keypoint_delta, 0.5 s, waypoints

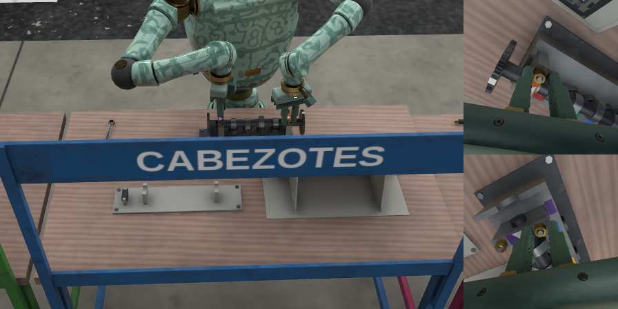R -21 1217 1429, 1 100 1, 16 -1 99, 20. L 188 1216 1382, 0 100 0, -94 0 -34, 20. Base. Camera 1359, 1 70 71, 100 -1 0

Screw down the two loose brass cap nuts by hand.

R499500498526499506471499495 L501500500511500483487500517 B500500500
